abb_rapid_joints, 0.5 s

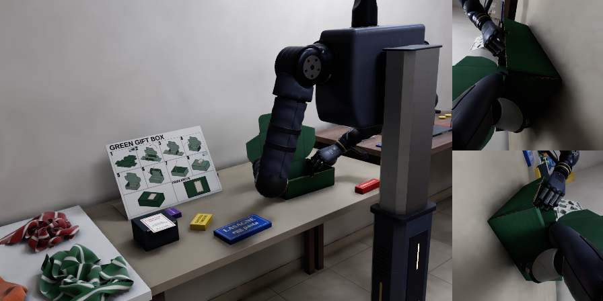R joints 23 51 -60 82 125 -33 -130, 463 -210 30, 48 22 -85, -14 97 18, 4, tips 14 40 122, 20 59 124, 4 59 124, -13 60 120, -27 62 109. L joints 0 18 -32 92 52 -35 -93, 453 39 26, 61 -11 -78, 3 99 -12, 6, tips 13 -37 123, 21 -57 124, 4 -59 124, -12 -61 121, -27 -63 109. Torso joints 829. Base. Camera -808 959 658, 84 -47 -28, -51 -86 -7
T_ROB_R: MoveAbsJ [22.7,51.1,-59.9,82.1,124.8,-32.8,-130.3], vmax, fine, tool0;
T_ROB_R: g_MoveTo 3.7;
T_ROB_R: Set_thumb [14.4,40.2,122.2];
T_ROB_R: Set_index [20.3,58.8,124.4];
T_ROB_R: Set_middle [4.4,59.0,123.7];
T_ROB_R: Set_ring [-12.6,59.8,120.2];
T_ROB_R: Set_little [-27.4,61.6,108.8];
T_ROB_L: MoveAbsJ [0.1,18.3,-31.9,92.4,52.4,-34.9,-92.5], vmax, fine, tool0;
T_ROB_L: g_MoveTo 5.9;
T_ROB_L: Set_thumb [12.6,-36.8,123.4];
T_ROB_L: Set_index [21.1,-56.5,124.1];
T_ROB_L: Set_middle [4.0,-58.8,124.0];
T_ROB_L: Set_ring [-12.1,-60.9,121.0];
T_ROB_L: Set_little [-27.3,-62.8,108.9];
Set_torso [829.1];
Set_base [0.0,0.0,0.0];

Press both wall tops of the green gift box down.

T_ROB_R: MoveAbsJ [27.5,44.4,-57.4,64.9,133.2,-56.3,-131.4], vmax, fine, tool0;
T_ROB_R: g_MoveTo 0.0;
T_ROB_R: Set_thumb [19.7,68.8,107.3];
T_ROB_R: Set_index [20.0,44.3,118.3];
T_ROB_R: Set_middle [4.6,53.0,121.7];
T_ROB_R: Set_ring [-12.5,58.7,119.8];
T_ROB_R: Set_little [-27.4,60.9,108.7];
T_ROB_L: MoveAbsJ [0.8,18.7,-33.7,89.2,56.1,-31.5,-97.7], vmax, fine, tool0;
T_ROB_L: g_MoveTo 0.6;
T_ROB_L: Set_thumb [15.9,-47.5,120.4];
T_ROB_L: Set_index [20.9,-52.7,123.1];
T_ROB_L: Set_middle [4.0,-58.8,123.6];
T_ROB_L: Set_ring [-12.2,-61.4,121.0];
T_ROB_L: Set_little [-27.4,-62.8,108.9];
Set_base [0.1,0.0,0.0];
